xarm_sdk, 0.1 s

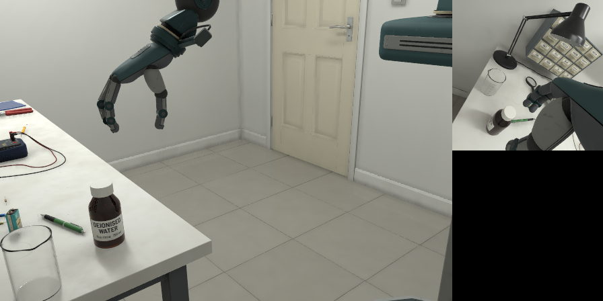R 251 707 219, -5 8 -100, 37 93 6, 60, tips 15 9 124, 23 85 125, 6 85 125. Camera -405 991 417, 76 -55 -34, -60 -80 -4
arm.set_servo_cartesian([250.7, 707.0, 219.0, 176.7, -4.2, 158.5])
arm.set_gripper_position(536)
arm.move_thumb(15.0, 9.0, 124.4)
arm.move_index(23.4, 84.5, 125.4)
arm.move_middle(6.3, 84.5, 125.4)

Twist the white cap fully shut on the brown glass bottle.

finish()
